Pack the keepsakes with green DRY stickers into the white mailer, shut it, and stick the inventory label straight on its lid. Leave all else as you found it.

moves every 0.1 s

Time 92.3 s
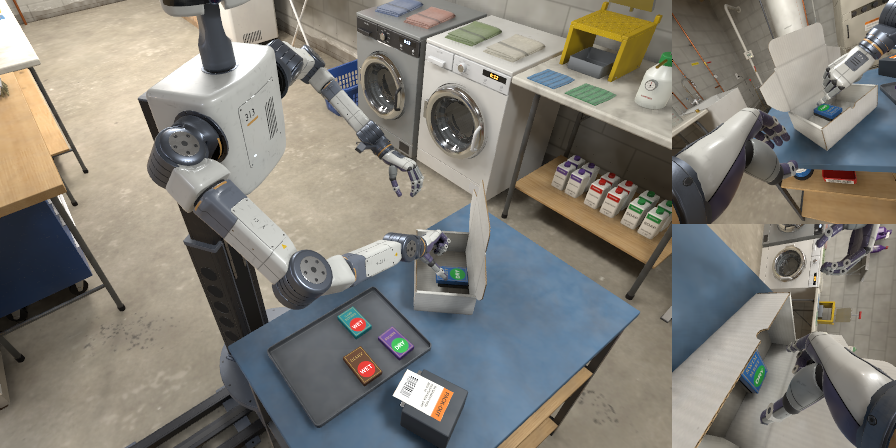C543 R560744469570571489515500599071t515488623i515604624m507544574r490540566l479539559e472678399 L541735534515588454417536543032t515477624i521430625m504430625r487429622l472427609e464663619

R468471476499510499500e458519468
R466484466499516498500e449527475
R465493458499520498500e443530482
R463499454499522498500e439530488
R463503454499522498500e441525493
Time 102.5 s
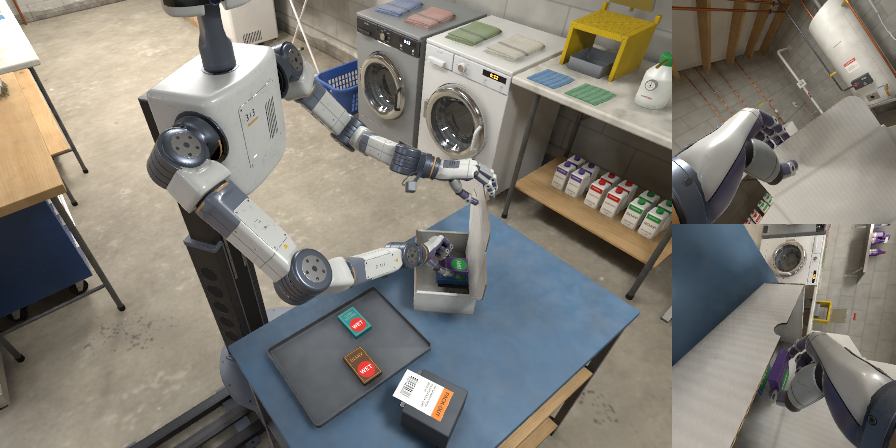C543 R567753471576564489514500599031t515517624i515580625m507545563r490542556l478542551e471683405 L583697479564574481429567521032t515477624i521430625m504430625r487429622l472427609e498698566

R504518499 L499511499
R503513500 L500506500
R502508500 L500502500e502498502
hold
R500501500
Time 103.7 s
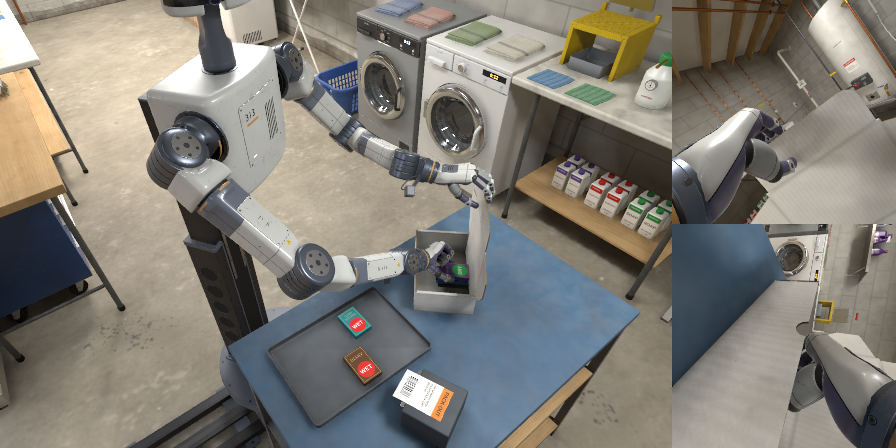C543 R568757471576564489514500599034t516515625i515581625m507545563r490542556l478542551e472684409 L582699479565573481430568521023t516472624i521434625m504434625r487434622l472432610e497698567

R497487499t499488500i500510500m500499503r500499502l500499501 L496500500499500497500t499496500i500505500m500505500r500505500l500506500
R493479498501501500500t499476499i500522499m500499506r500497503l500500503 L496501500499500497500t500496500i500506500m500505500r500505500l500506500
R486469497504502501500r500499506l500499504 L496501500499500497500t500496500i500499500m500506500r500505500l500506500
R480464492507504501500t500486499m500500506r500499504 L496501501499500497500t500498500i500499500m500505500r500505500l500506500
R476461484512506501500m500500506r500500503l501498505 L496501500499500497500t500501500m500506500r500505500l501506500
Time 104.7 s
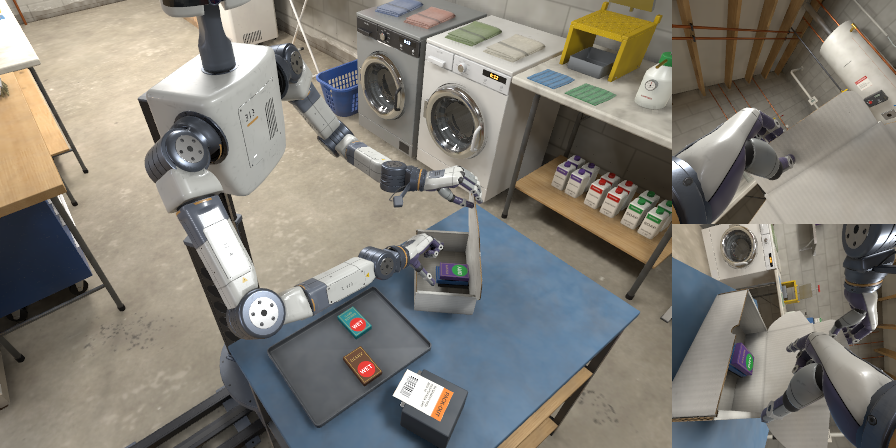C543 R552731455572569499534465588069t515490624i515604624m507544574r490540564l479539559e446688385 L577700479579557477445582516007t515466624i521440625m504448624r487447622l472441609e486704567

R483485464522512502500 L491512502494499481500i499511496l501503499e480508497
R485486466521512501500 L492514502494500480500i500511496m500505497l501504499
R490489473516509501500 L495517501494500480500t502480492m501506497l501504499
R493494483511506501500 L497520500494500480500t502482493m501507496r500501500
R498497491 L501523500495500482500m501509495r501504498
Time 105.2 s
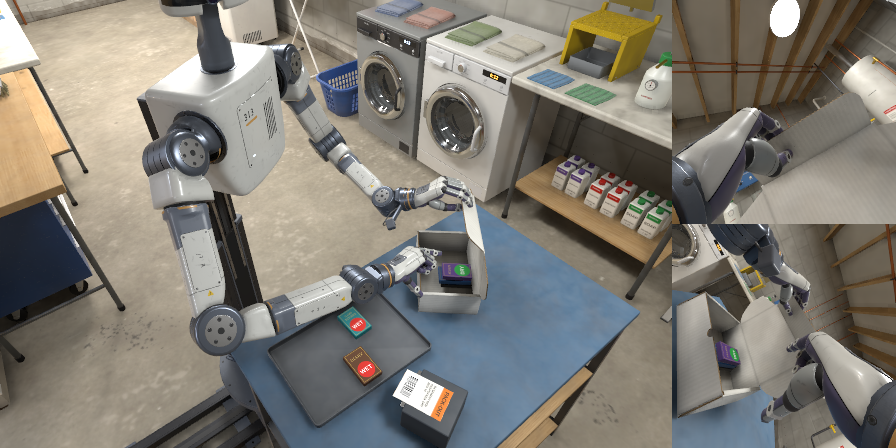C543 R545725441572569508547443567069t515490624i515604624m507544574r490540566l479539560e429691380 L574704480592530474471595509000t516459622i521443623m504447625r487447622l473442609e481706566

R500500497502501500500 L504524499496501486500
R502501499 L506522499497501491500
L506518499498500495500t501486494i499509497m501512494
L504512499
hold
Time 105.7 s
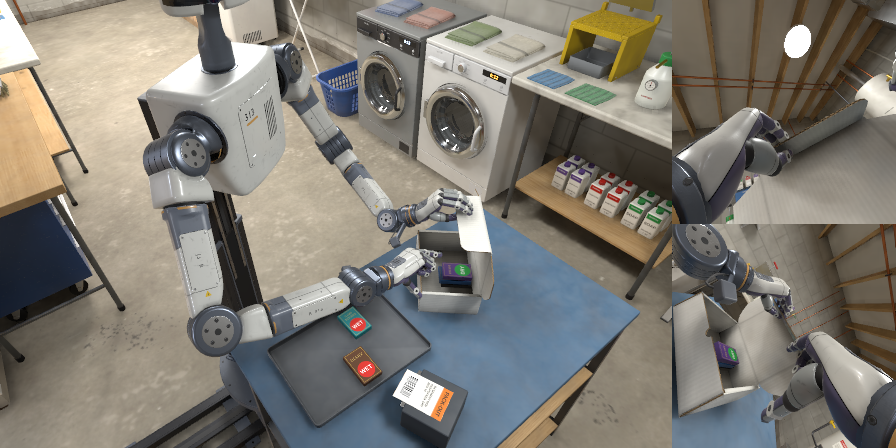C543 R544725440572569509548441565069t515490624i515604624m507544574r490540566l479539560e428691380 L575711480596510472491600504000t515458622i521445623m504446625r487446622l473445608e485706561

Li499506498m500513493r501506497l500499500
hold
hold
hold
L502503500499500501500
R502501500
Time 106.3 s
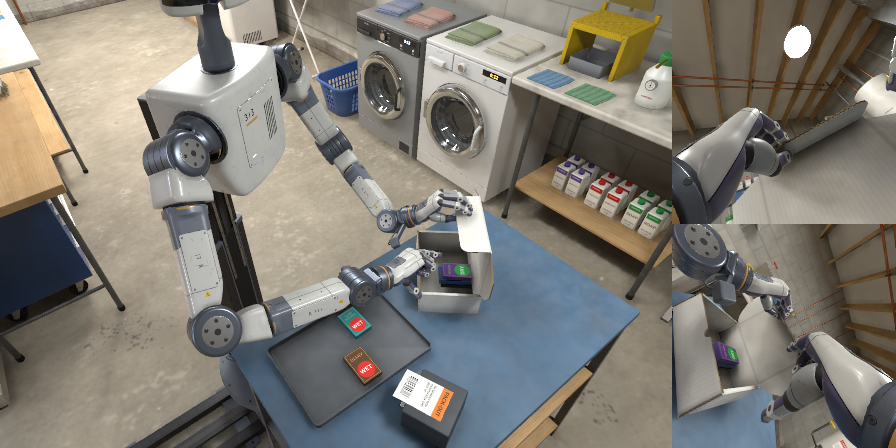C543 R544725440572569509548441565069t515490624i515604624m507544574r490540566l479539560e428691380 L575711480595510472491600504000t514459623i520446623m501446624r488446622l473444608e485706561

Li500504499
hold
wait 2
Lm504514493
hold
hold
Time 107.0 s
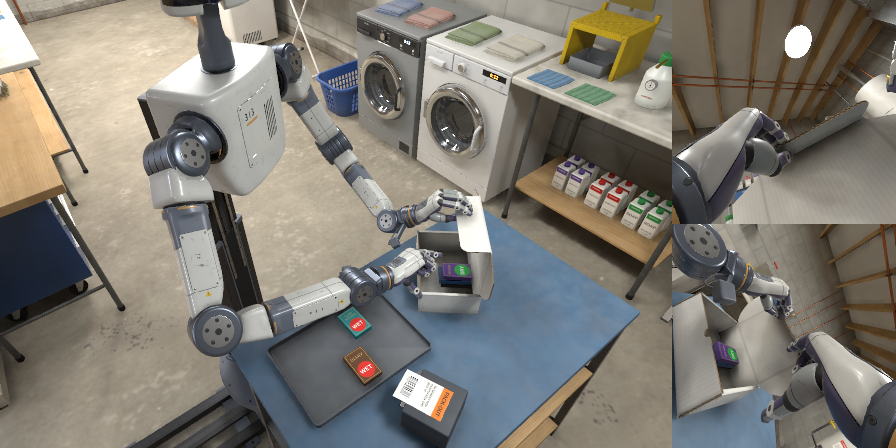C543 R545725440572569509548441565069t515490624i515604624m507544574r490540566l479539560e429691380 L575711480595510472491600503000t514459623i520446624m504446625r488446622l473444608e485706561

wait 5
Lt502485494
hold
hold
L502504499
Li500503499m500514492
hold
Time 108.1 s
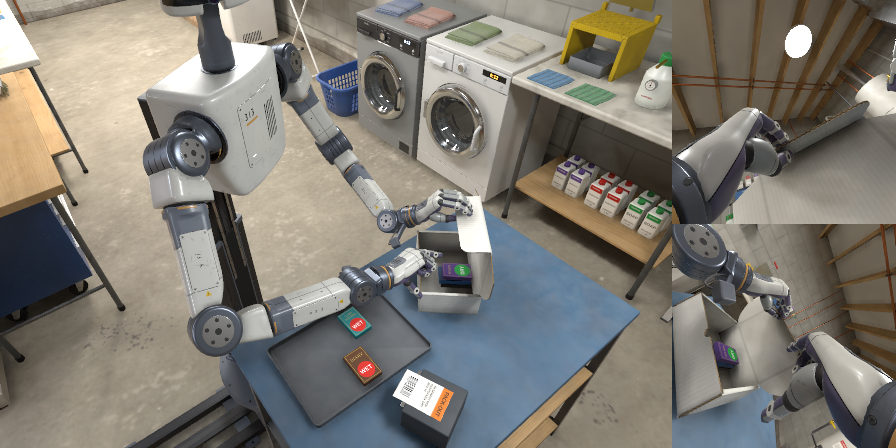C543 R544725440572569509548441565069t515490624i515604624m507544574r490540566l479539560e429691380 L575711480595510472491600503000t515460623i520446624m504447625r488446621l473444608e486706561

hold
R501501500
Lt504484493i500502499
hold
hold
Lm504515491
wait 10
Lt503485494i500501500m502516490
hold
hold
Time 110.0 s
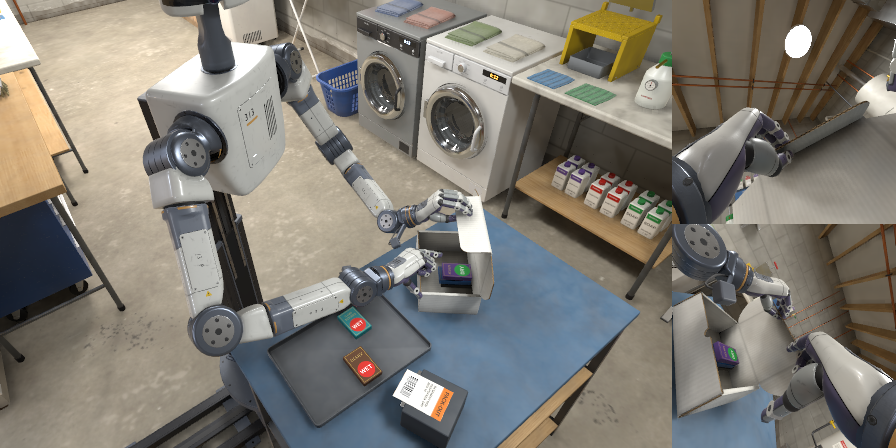C543 R544725440572569509548441565069t515490624i515604624m507544574r490540566l479539560e429691380 L575711480596510472491600503000t515460623i521445624m505447624r488447621l473444608e486706561

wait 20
Lr500506497
hold
hold
hold
hold
hold
hold
hold
hold
hold
hold
hold
hold
hold
Lt503486495
hold
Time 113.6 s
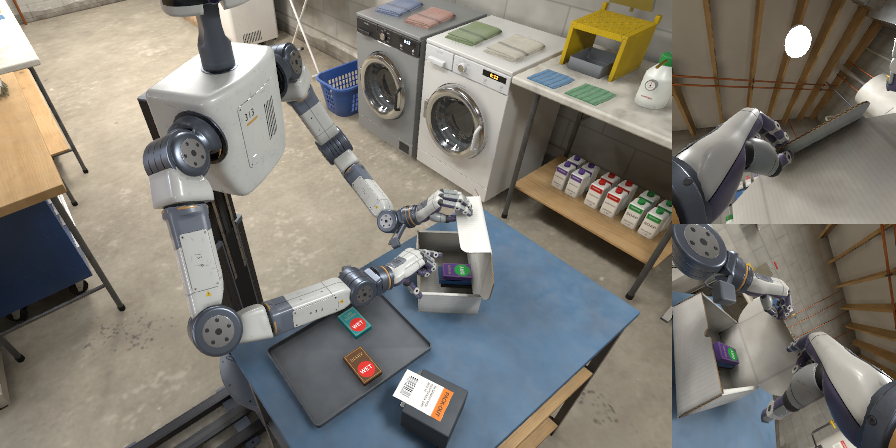C543 R544725440572569509548441565069t515490624i515604624m507544574r490540566l479539560e429691380 L575712480595510472491600503000t515460623i521446624m505447624r487447621l473444608e486706561

hold
Lt503484494m501516490
hold
hold
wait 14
Ri501500500m500500503r500500501
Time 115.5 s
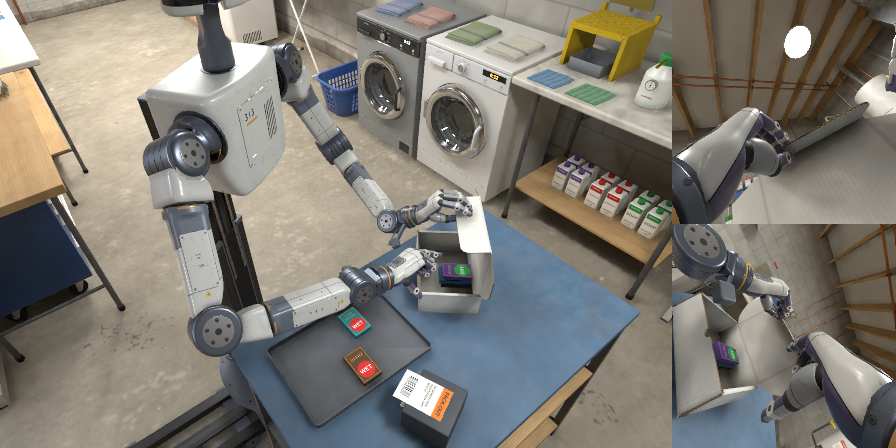C543 R544725440572569509548441565069t515490624i515604624m507544574r490540566l479539560e429691380 L575711479595510472491600504000t514461623i521446624m503447624r487447621l473444608e486706561

Rt500499500i503501500m499502518r500499509l501499503
Ri505502500m498522541r498507535l502497519
Rt500498499i505502500m498544545r496537553l498517543
Rm499554533r496562544l493553543
Rm500542512r497554522l491561525
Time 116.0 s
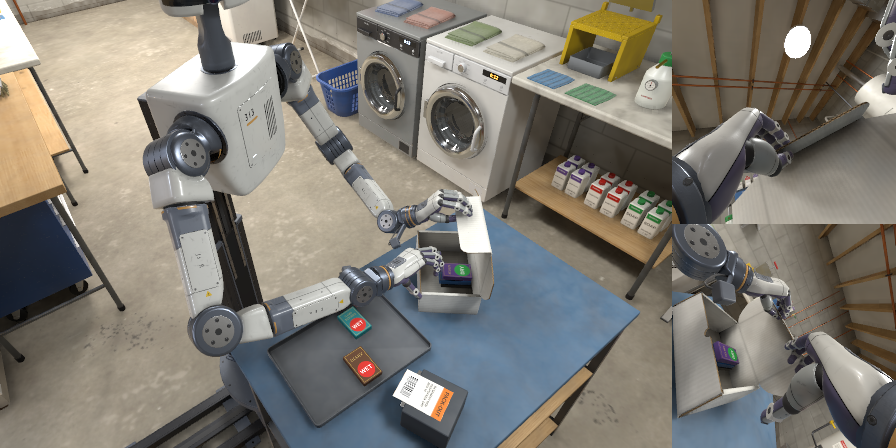C543 R544725440572569509548441565095t515488623i521606624m504591626r486584623l475569609e429691380 L575711479595510472491600504000t514461623i521446624m503447624r487447621l473444608e486706561

Rm500523501r502530504l495548500
Rm500510499r501515498l500518494
Rr501508498l500509495
hold
Rl499506497
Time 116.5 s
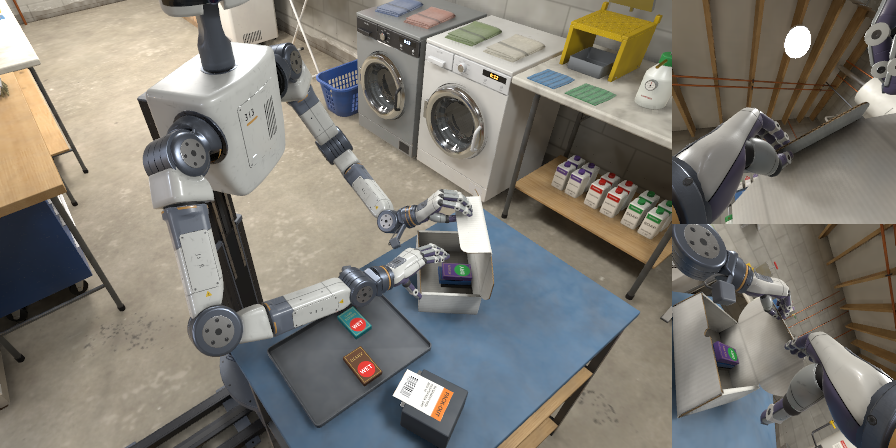C543 R544725440572569509548441565096t515488623i521606624m504606626r487607622l472601604e429691380 L575711479595510472491600504000t514461623i521446624m503447624r487447621l473444608e486706561

hold
hold
hold
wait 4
R500499499502501503500t500513502i500494502m500493500r500493500l500495503 L500500501500499502500t502489496m502512493r501503498
R499496497505501506500t500518502i500488501m500488500r500488500l500491505 L498497501500499504500t501497499m501504498r500501500
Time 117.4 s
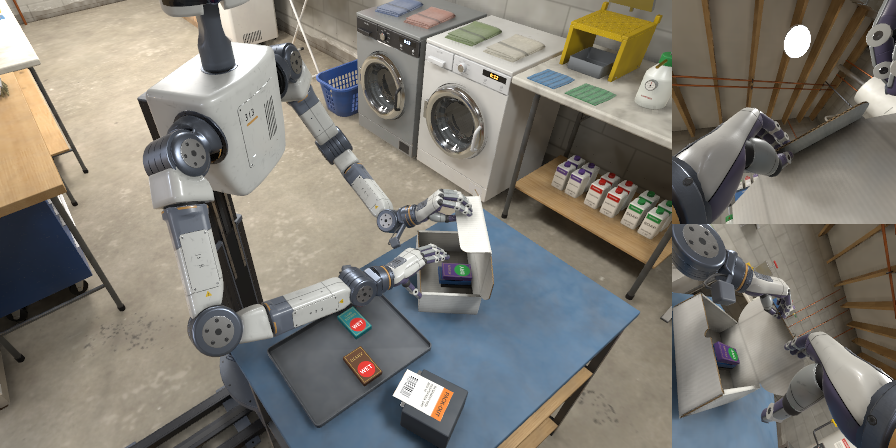C543 R544725439570571510550441563094t515494624i521603625m504602626r487603622l472602604e429691380 L575711479595511472490599504000t514461623i521446624m501447624r487447621l473444608e485706561

R499492495508502510500t500517501i500488501m500489500r500488500l500491504 L495493502500498506500t500501500i500499500m500499500r500499500l500499500
R498490493512503514500t500512500i500490499m500489499r500488500l500491504 L492489503501497507500t500503500i500496500m501496500r500496500l500496500
R497487491516505519500t500512500i500490500m500488500r500488500l500492503 L487484503502496508500t500506500i500494500m500493500r500492500l500493500
R496484489518506522500t500514500i500489500m500488500r500488500l500483502 L483479504502497509500t500517501i500481501m500484501r500481500l498484501
R496483488519506524500t500507500i500488500m500488500r500488500l501486501 L478476505501499509500t501516501m501484501r500485501l499486501
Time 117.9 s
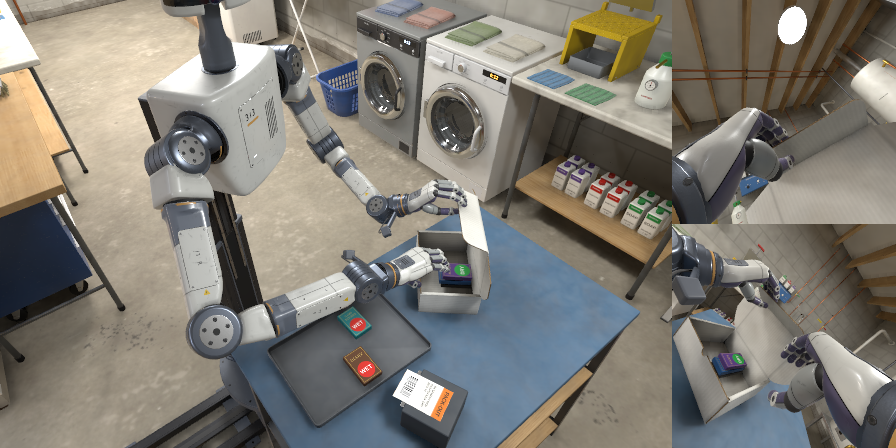C543 R542719436549584525571446545053t515516624i521584626m504583625r487583622l472582610e431682373 L569704481594524477477597506023t514472624i521433625m502435625r487434621l472432609e478707565

R496484488520507525500t500503500i500489500m500488500r500489500l500490499 L477475508499500510500m501487501r501489500l500489500
R498484487520507525500t500502500i500495500m500495500r500495500l500498499 L484479518495502513500i500498500m501495500r501496500
R500485488520508526500i500495500m500495500r500496500l500499500 L494483528491503516500
R502485488519509526500t500503500 L504488539486505519500m501500500l500499500
R504487489518510526500i500497500 L510491545483506522500
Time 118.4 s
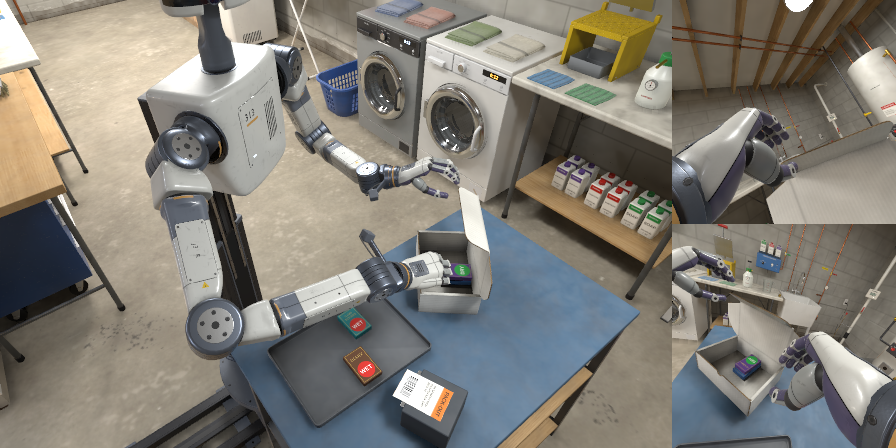C543 R540712431519586548592468521040t515519624i521574626m504574625r487574622l472576609e436670366 L563697491585542469455589497038t515480624i521427625m503427625r488427621l473425609e468705577

R507487488518511525500t501510498i500493499m500496499 L514494548481506523500
R511488488517512524500t500501500i501500500m499500500 L515497545482505523500e511467548
R518491488516514522500i500501500m500501500 L520504537483505524500
R527493488514516519500 L525511528485505526500i500499500
R537497490511518513500 L531520520486505527500
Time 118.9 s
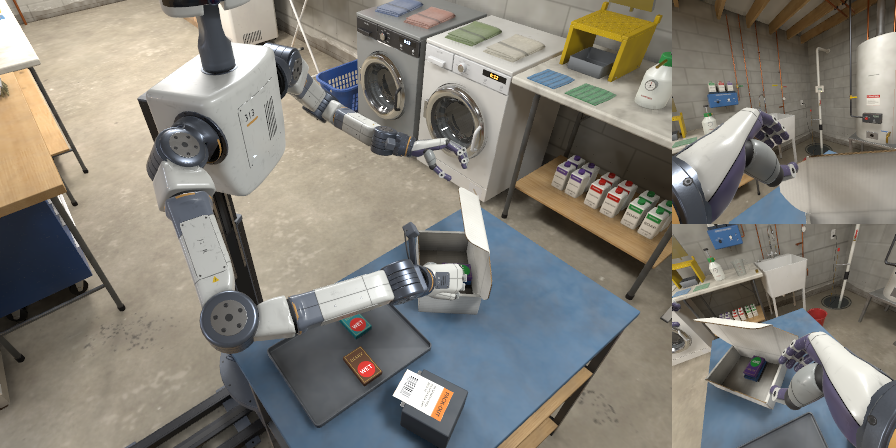C543 R548706426501571571599507492037t515521624i521573625m504573625r487574622l472576609e444667367 L573698511557561445420556480038t515480624i521427625m504427625r488427621l473424609e475689598

R544502493507519506500e527500514 L533525515487505528500
R550506497503518497500e527503517 L533528512488505527500
R551510499500516490500 L531525512489504525500
R545511501497513486500 L524520509491503519500
R536511502496510486500 L517512507494502513500
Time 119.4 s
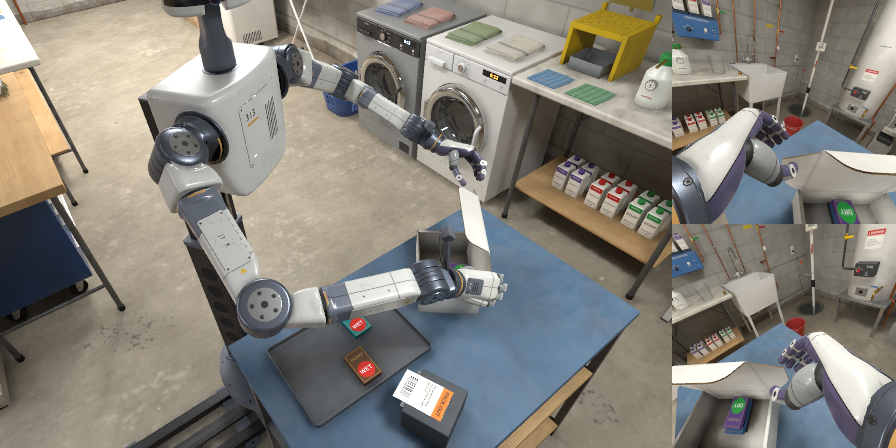C543 R571709424524567571595501468037t515521624i521573625m504573625r487574622l472576609e456670376 L585710516528566430404519479038t515480624i521426625m504427625r488427621l473424609e492673604

R524508502496506488500 L507507503497501507500
R515506502497504491500
R507503501 L499501500
hold
hold
hold
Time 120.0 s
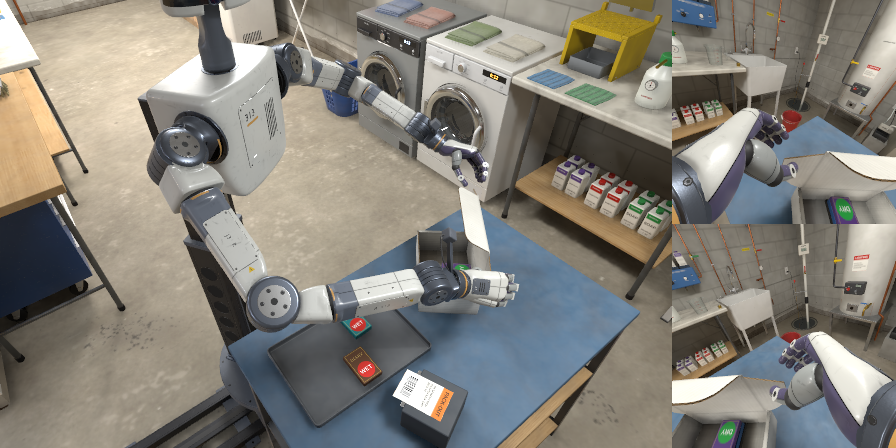C543 R578711425536566566592488462037t515521624i521573625m504573625r487574622l472576609e459674381 L587711516523566428403512480038t515480624i521426625m504427625r488427621l473424609e495670604

hold
hold
R499499499
L499500500
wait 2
L500500500
hold
Rt500505500i500495500m500495500r500495500l500496500 L500500499t500495500i500504500m500504500r500504500l500505500
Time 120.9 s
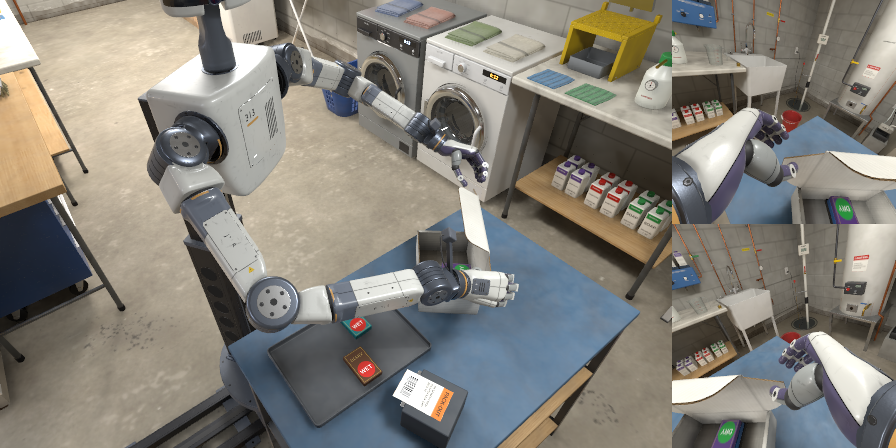C543 R578711425536566566592488462037t515521624i521573625m504573625r487574622l472576609e459674381 L587711516523566428403512480038t515479624i521426625m504427625r488427621l473425609e494670604

R500502503 L500502497
R500505506t500505500i500495500r500495500l500496500 L500505495m500505500r500504500l500505500
R501510511t500504500i500495500m500495500r500495500l500495500 L500510491t500496500i500504500m500505500r500504500l500505500
R502514513499500500500t500504500i500495500m500495500r500495500l500495500 L500513488r500504500l500505500
R502516515t500504500i500495500r500495500l500495500 L500515486t500497500i500503500m500505500r500504500l500505500
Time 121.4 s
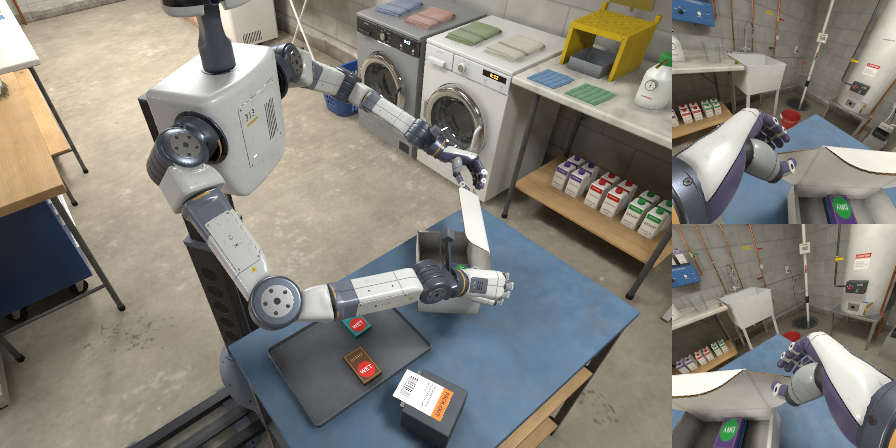C543 R579716429536566566592488462022t515528624i521564625m504565625r487565622l472568609e460676383 L587715512523566428403512480025t515473624i521433625m504434625r488434621l473433609e495674601

R502515513t500504500i500495500m500495500r500495500l500494500 L500515487t500496500i500503500m500505500r500504500l500505500
R502512511t500504500i500495500m500495500r500495500l500494500 L499512490t500496500i500503500m500505500r500504500l500505500
R501509507t500504500i500495500m500495500r500495500l500494500 L499508493t500496500i500503500m500505500r500504500l500505500
Rt500505500i500494500m500495500r500495500l500494500 L500504496t500496500i500503500m500505500r500504500l500505500
R500501501t500505500i500494500m500495500r500494500l500494500 Lt500496500i500503500m500505500r500504500l500505500
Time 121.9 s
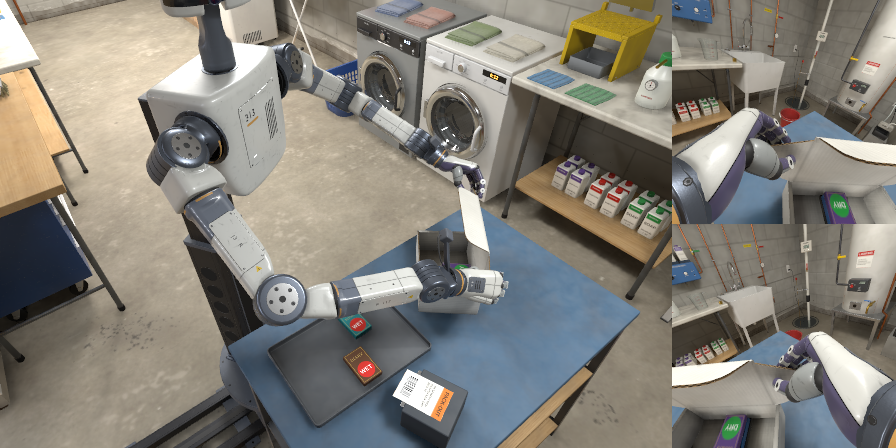C543 R579720433536566566592488462010t515534624i521558626m504559625r487559622l472560610e461680388 L587720508523566428403512480014t515468624i521436625m504441625r488439621l473440609e494680597

R500500500t500505500i500494500m500495500r500500499l500494500 L500500500t500496500i500503500m500505500r500504500l500505500
Rt500505500i500495500m500495500r500502500l501495500 Lt500496500i500504500m500505500r500504500l500505500
Rt499500500m500495500 Lt500496500m500505500r500505500l500504500
Rt500506498i500496498m500499499r500499500l500495500 Lt500496500i500504500m500504500r500505500
Rt501516494i499491496m500497497r501497499 Lt500501500i500504501m500500499r500499500
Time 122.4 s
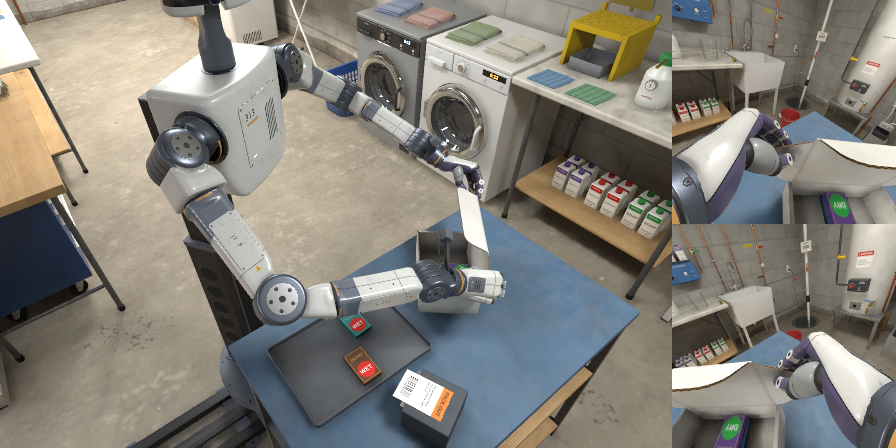C543 R579720433536566566592488462000t515537625i521551626m504554626r487558622l472552610e461680388 L587720509523566428403513480005t515464625i521442625m504447626r488445622l473447609e494680597

Rt503525489i499488494m500495496r501496499 Li500504500m500499499r500499500
Rt503525489i499487494 Li500505500
Ri499486494m500493497 Lt500495499i500502499m500502500r500501500l500502500
Rt503523490r500497499 Lt501486496i500506498m500504499r500502499
Lt502477491i500509495m500507497r500503499
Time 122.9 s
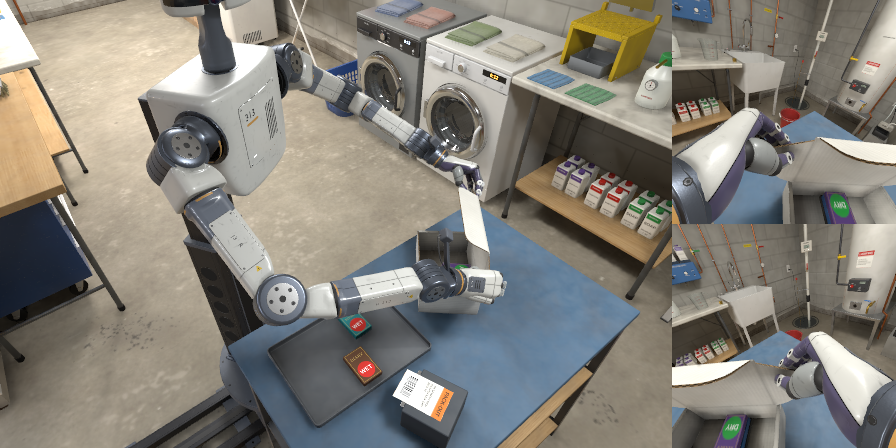C543 R579720433536566566592488462000t515540624i519552626m504554625r488557621l471550610e461680388 L587720508523566428403512480000t515462624i521447625m504446626r487444622l473449609e494680597

Lt503475489i499511495m501508496r500504498
Lt503477490
Lm501509495r501504498l499501500
Li500511495
Lr501503499
R498500501500503501500 L498499501500497501500
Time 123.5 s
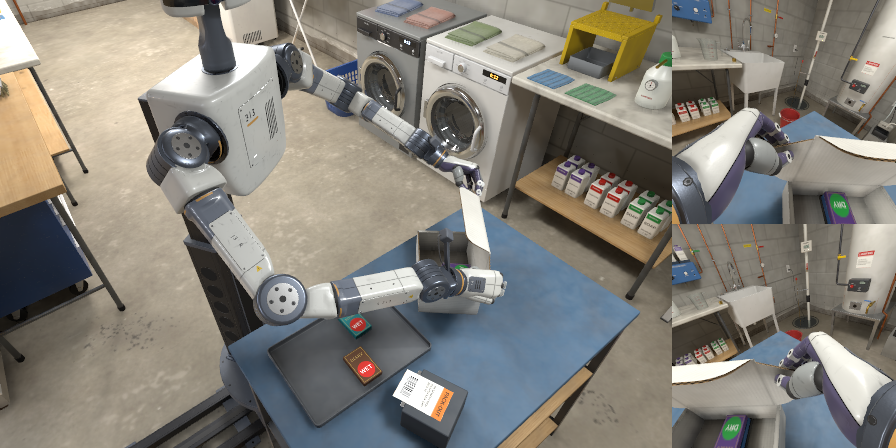C543 R579720433536566566592488462000t515540624i519552626m504554625r488556621l471550610e461680388 L587720508523566428403513480000t515460624i520448624m504447625r488445621l472450609e495680597

R495500502500507502500 L496499500501493503500e497504498
R491500504500513505500 L492500499502487506500
R489500504500518508500 L489500498502482508500
R489500505501522509500e489527527 L487500497501478509500
R490500506502523509500 L487500496500477510500
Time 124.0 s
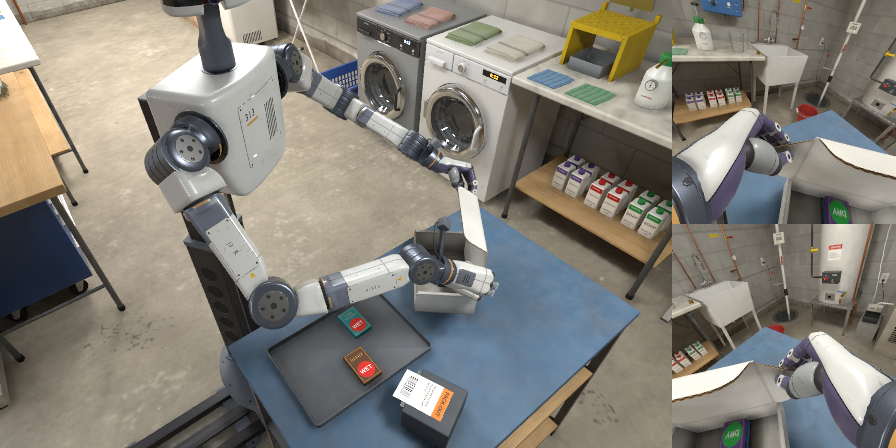C543 R576720434544570556581496442000t514540624i519552625m504554625r488558622l472550610e455691396 L583720508532570436409504458000t515460624i521448624m504446625r488443622l472450609e491686592

R491501507504523509500 L488501495497477510500
R491501508506523509500 L490501493495477510500
R492502510508523508500 L490502492493478510500e499521470
R492502511510522508500 L491502491492478510500i499509496r500505498e500519468
R494502512511522507500t505522490m501492496r500495498 L492502490491478509500e499518467
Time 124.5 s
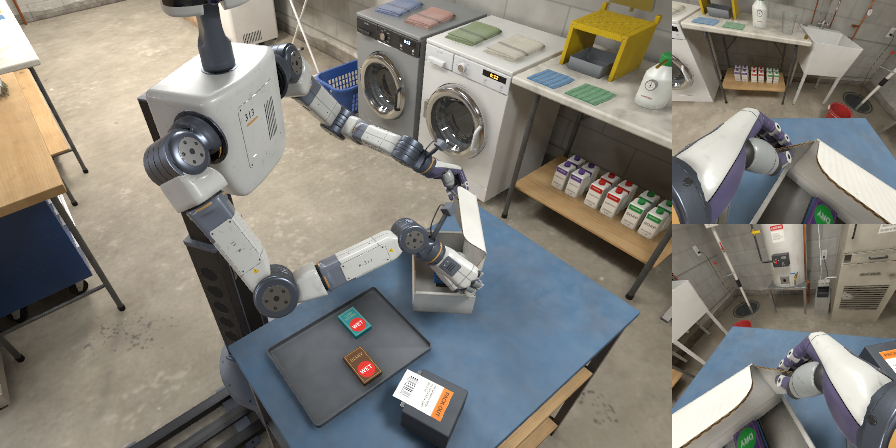C543 R572720436554572545552513416000t514540624i519551625m504555625r487558622l472550610e455699410 L578720506544571445432486428000t515461624i520449624m504446625r488443622l472450609e490697579

R495502513511522506500 L493503489490477508500e498518464
R496502515512522505500e509501522 L494503488490477506500
R497503516512522503500e511498517 L494503488490477505500
R499503516511522501500e509499521 L496503487490477504500
R499503517510522499500e507501524 L496504486490477502500t504476489i500507497r501503499
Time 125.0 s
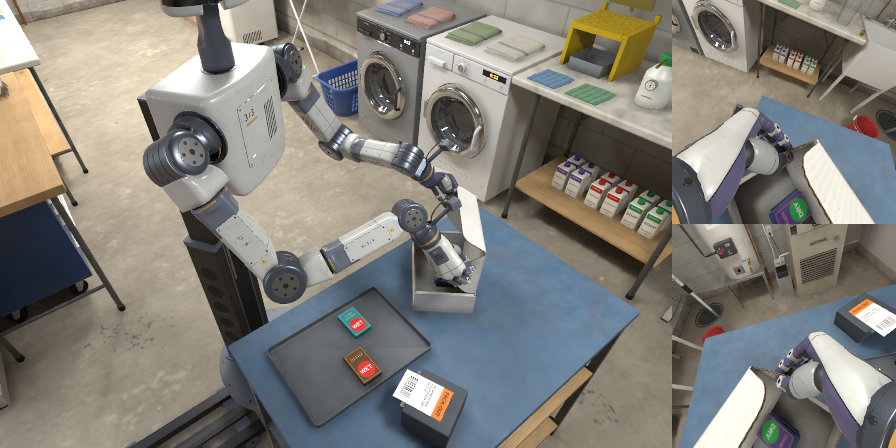C543 R569720441565568534516532407000t514538624i519550625m504554625r487557621l471549609e458700421 L576720502557568453466468412000t515462624i520449623m504446625r487445621l472450609e488704562

R495505517508518496500e500503515 L492506488491481497500
R489508516506513492500t505525490i501489495r500498499e490507507 L486510490493486493500
R483514513502506489500e477514500 L480515493496493490500
R479518511499499487500 L477519496498500488500
R478523509496493487500 L477524498501506486500e464507520
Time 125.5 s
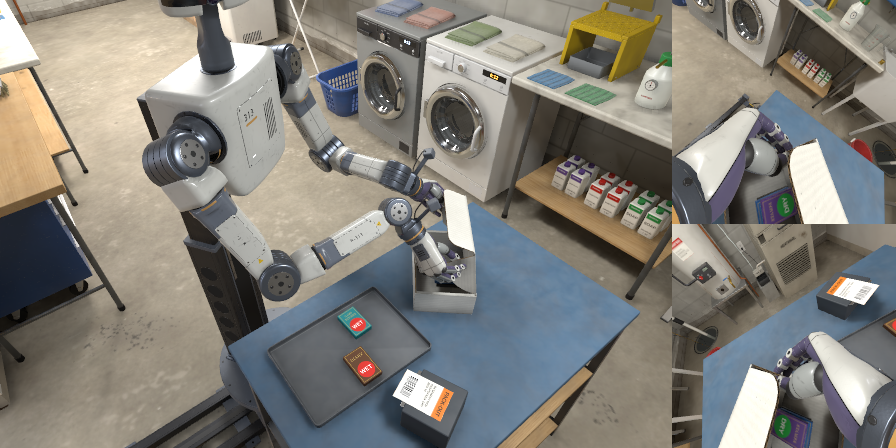C543 R563723444580556523502535406000t515538624i522551625m504556625r487557621l472550610e452704424 L569723500574555462480465409000t515462624i520449623m505445626r488445621l472450609e479709556

R479526508493489487500 L478527499504510486500e460505520
R482529507490487487500 L480530499508513486500t504476490m500512495r500502499e458505516
R485530507488486488500e468509488 L484530499510514486500e463503514
R488529506486486488500 L486529498511514485500e468501511
R489527507485486488500 L487527498512513485500i500512496e476499509
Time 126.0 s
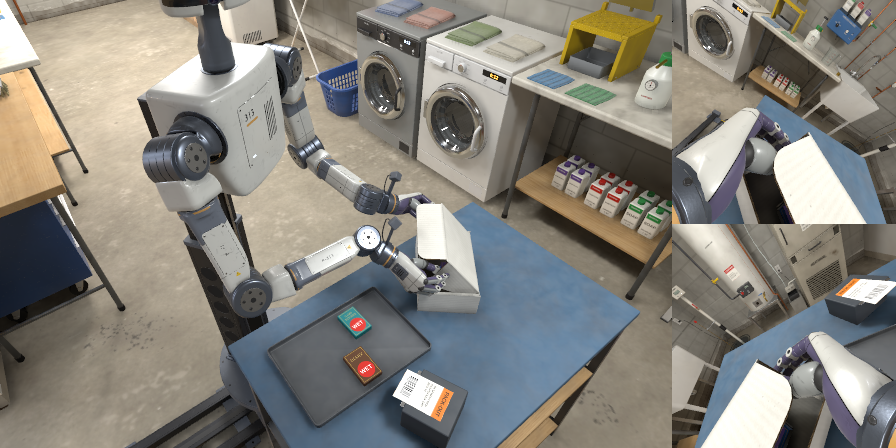C543 R554734445587541528524514404000t517540624i523553626m504554625r487555620l472550610e435709417 L560734501580541455457486411000t516460624i520446624m503446626r488447620l472450609e461711564

R491523507487488490500 L489523496510511488500e486499507
R495518507491490493500 L493518496508509491500
R498512507495493497500t502521490i496483493r501500500 L497511495t500479491i500513495m501510495
L498507495502504499500
R501505507500497501500 Ll493497501
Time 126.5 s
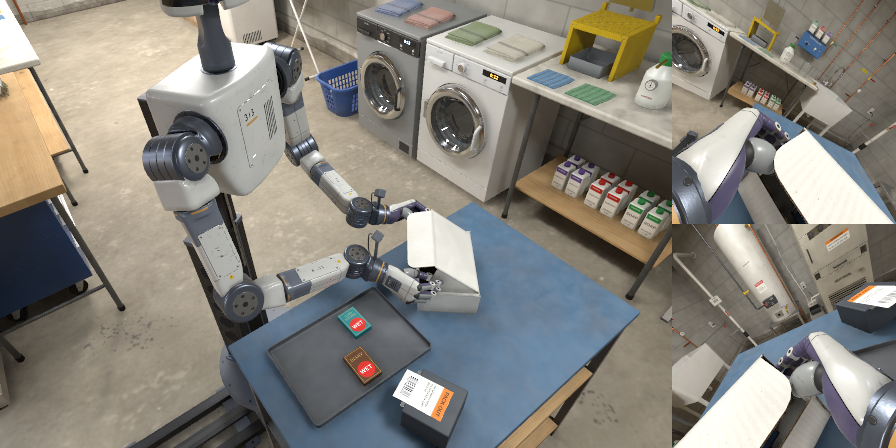C543 R551740446588535531535496406000t518540624i520556626m504554625r488555620l474549609e431709415 L557740501581535452448504415000t518460624i522444626m503448625r488447620l477451608e458711567

R500505506t501521491i499480492l496500500 Ll491497502
hold
Rt500521491i499482493 Lt498478490l489497502
Rt496522491m500496498l493501501
hold
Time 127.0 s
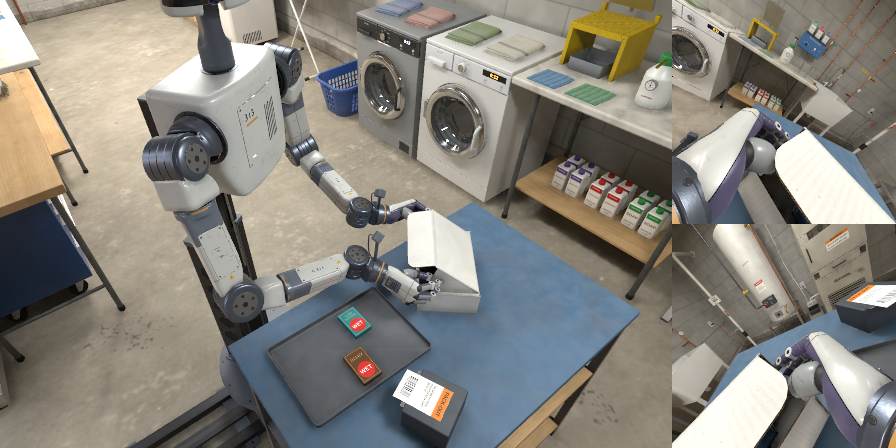C543 R551740445588535531534496406000t521540624i525555627m504552624r488555620l476549609e431709415 L557740501581535453448504415000t519460624i522444626m503448625r488447620l477451609e458711567

R501503507500497501500t497512495i497490496m500498499l497501501 L499505495m502509495l488497501
R501503506499496501500t501501500i501498500m500499500l500499500 L499505496501501500500
R501502505496496502500t501497500i502501500m500501500r500502500l499502500 L499506498502500500500
R499501503494495502500t501495500i502504500m500504500r500504500l500504500 L499506500504498499500t496479491i498515494l486496502
R495499500493495503500t498490500i501509498m500510500r500509501l498511500 L498507502504497499500i498516493
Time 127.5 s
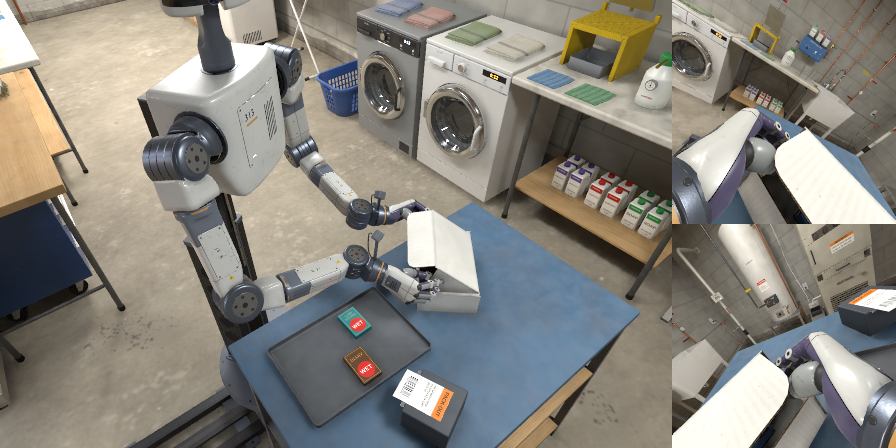C543 R551740446587539532537493407004t522537624i526558628m504554624r488556620l476550609e431709413 L557740502583535456451507413000t519460624i522445625m505448625r488447620l477450608e457711565

R487498497493495503500t495477499i499521497m500521500r500519501l497523501 L498507501504497500500
R479495490493495502500t495474500i497529494m500525501r500523502l497527501 L498505500502499500500l500502499
R473493479492494502500t496482500i497521497r500516501l499519501 Li497513495m500508496
R474488471490491503500t497492500i496508500m500511501r500511500l499515499e477484456 L499503499501500500500
R482481469486487504500i497499502e485476449 L499503499501500501500
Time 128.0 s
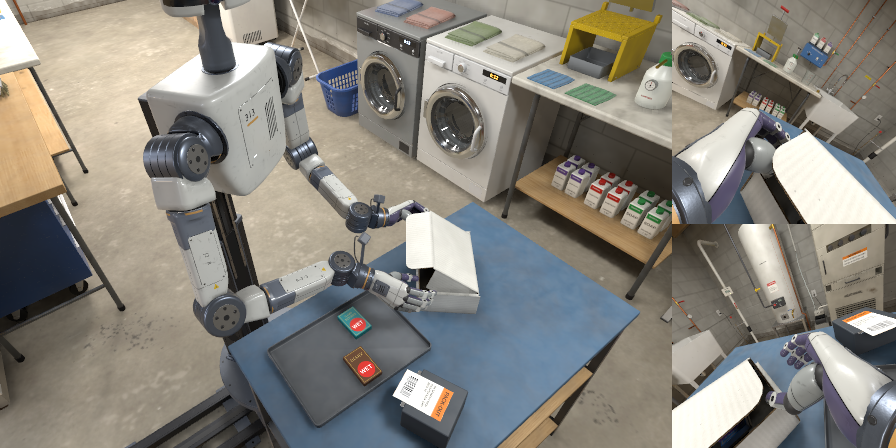C543 R540737439581547534547482413058t516511624i523586624m504581625r488581622l474580610e422706401 L557741503585536460454511412000t518460624i522446625m504449625r488447620l473449609e457712563

R491475474482484506500i498497501e496470448
R499470485480483506500e507467453
R504467495479482506500
R506467500478481507500
R507470505477480507500
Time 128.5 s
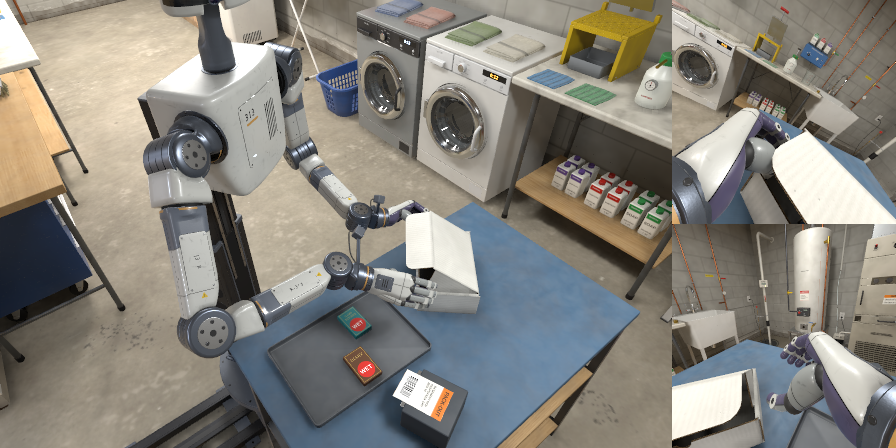C543 R539724432565567536571463440058t515510624i521583625m504583626r488584622l473586609e425690378 L557741503585536460454511412000t518460624i522446625m504449625r488447620l473449609e457711563

R508475513477480507500 Lt496478490i498514494
R509481522478481507500
R510487530478481507500e543472494
R511490536478481507500e548473500
R512492537478481507500e550473506
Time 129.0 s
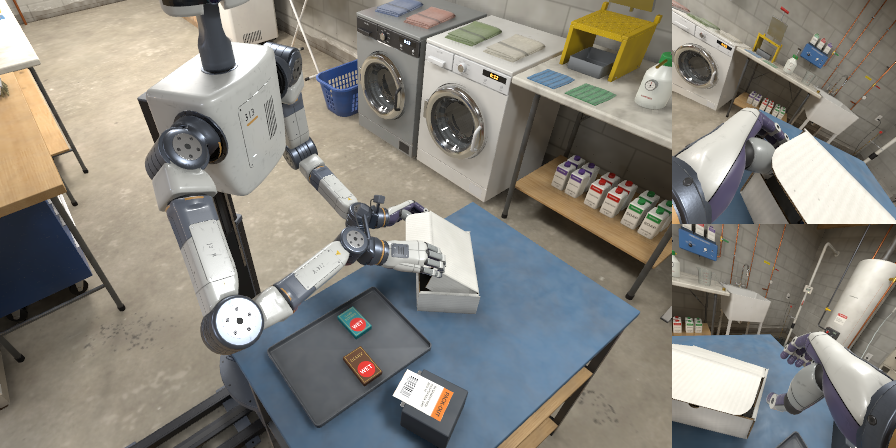C543 R542715443545586525589458483058t515510624i521583625m504583626r488584622l473586609e444675372 L557741503585536460454511412000t517460624i520446625m504449625r488447620l473449609e457711563

R511493539479481506500e550475512
R511494540480483506500e549476518
R511497544484486505500e547483526 Lt495478490
R511501549490491503500e541495534
R510507550495495502500e533506538
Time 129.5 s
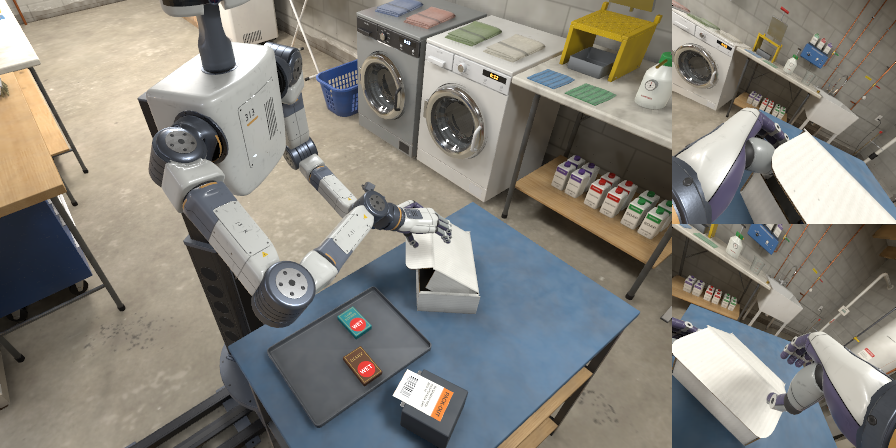C543 R547714463533594508592466519058t515510624i521583625m504583626r488584622l473586609e467666382 L557741503585536460454511412000t517460624i520446625m504449625r488447620l473449609e457711563

R508512547e525512538
R506516536e515514532
R504519525
R502518515
R501514509
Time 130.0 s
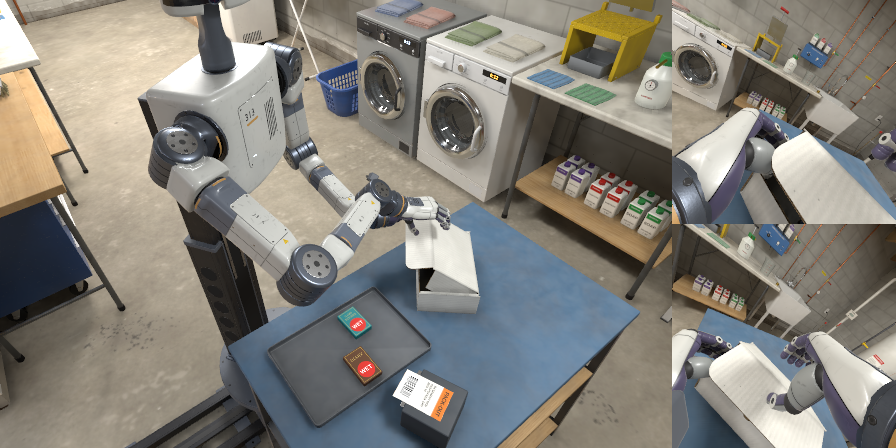C543 R550721480531595507592468521058t515510624i521583625m504583626r488584622l473586609e475672397 L557741503585536460454511412000t517460624i520446625m504449625r488447620l473449609e457711563

R500509505
Lt494479490m501507496
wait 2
Lt496488495i500508497m500504498
R500502501 Lt500499500i500501500m500501500
R499503502499500501500 L499502500t500502500i500498500m499498500r500498500l500498500
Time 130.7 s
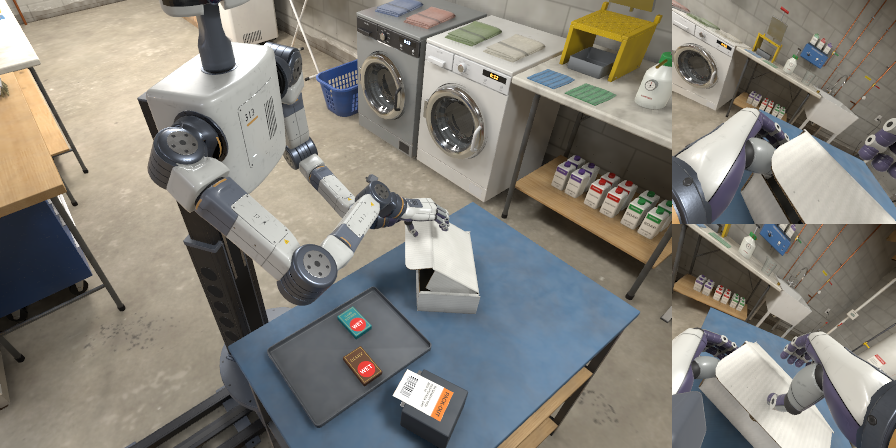C543 R550723481531595507592468521058t514510624i521583625m504583626r488584622l473586609e475674398 L556741503585536460454511412000t517461624i520446625m505449625r488447620l473449609e457711563

R499504503499500502500 L497502500t500504500i500496500m500496500r500496500l500496500
R499503503499500502500t502500501 L490499503t499508500i500491500m500489500r500491500l499488500
R499503502500500502500 L482497509501502501500t499521499i500483499m500479500r500486501l499477501
L478494520502506502500t499522499i500484500m499483500
R500500500500500501500 L479491531504510504500t499511500m499488500r500489501l500487500
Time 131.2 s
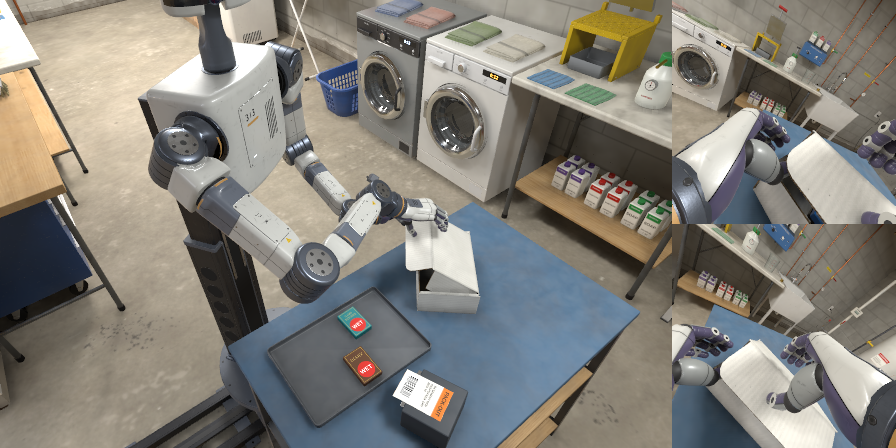C543 R549725482528596506593471521058t516510625i521583625m504583626r488584622l473586609e476674400 L550741506582538458451511414035t516480624i520430625m505430625r488434621l472429610e452709570

R500501501499500502500 L487488538506516507500t499501500r500492501l501495499e500468567
R502502501499500503500 L495486536507520508500e512459571
R502504501499500504500t499500499 L500489523507517507500
R503504500499500505500 L500495508507511506500
R502505499499500505500 L499498499510509506500
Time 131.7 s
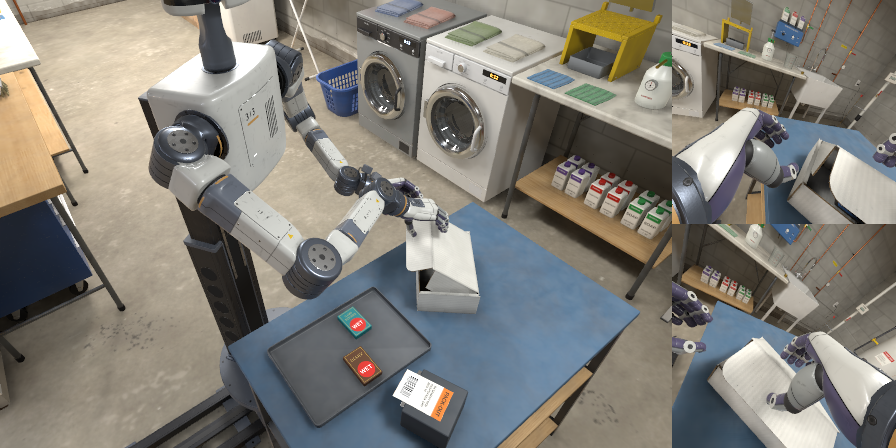C543 R549726483523597505595477522058t515510624i521583625m504583626r488584622l473586609e477672401 L546736519564552444429513431040t515481624i520426625m504426625r488426622l473424609e455695596

R501504499499500505500 L499498498513510508500
R501504499 L500498499516514510500
R501503500499500502500 L502498499517517513500
L504498500517518514500
R501501500500500501500 L505498499516518514500e543468517
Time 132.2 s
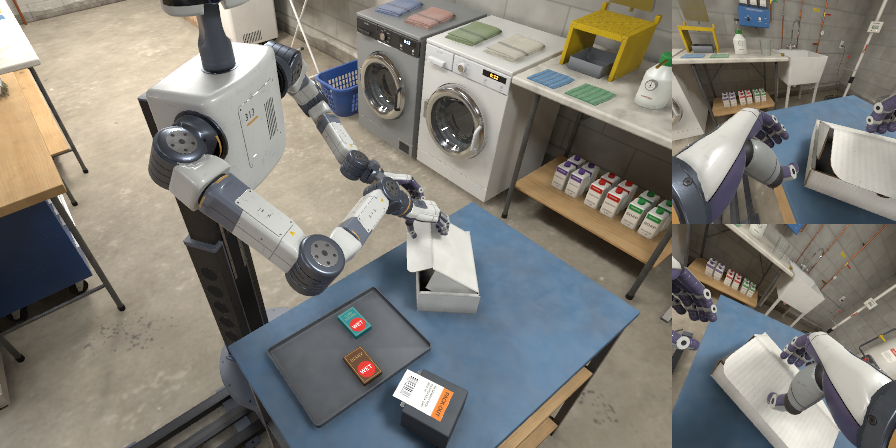C543 R550727482518598503596482522058t515511624i521583625m504583626r488584622l473586609e479671402 L545736519540576448413514454040t515481624i520426625m504426625r488426622l473424609e469685604

L507499500513518514500
L509499500511517514500
L512499502509516514500
L512500502507516513500
Rt500499501 L513501503505516512500
